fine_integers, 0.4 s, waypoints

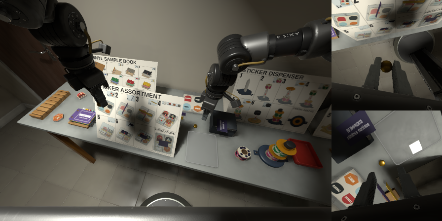R 486 -186 164, -1 0 -100, -86 52 1, 40. L 411 209 327, 0 0 -100, -64 -77 0, 21. Base. Head 0 50. Camera 127 0 617, 64 0 -77, 0 -100 0
48580,-18571,16437,15434,-27315,-97,3962,41075,20945,32712,-29504,10700,54,2104,0,0,0,17,8723

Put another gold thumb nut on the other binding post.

52140,-16995,8377,4798,-31092,-7,3962,41089,20959,32702,-29512,10703,69,0,7,0,2,12,8722
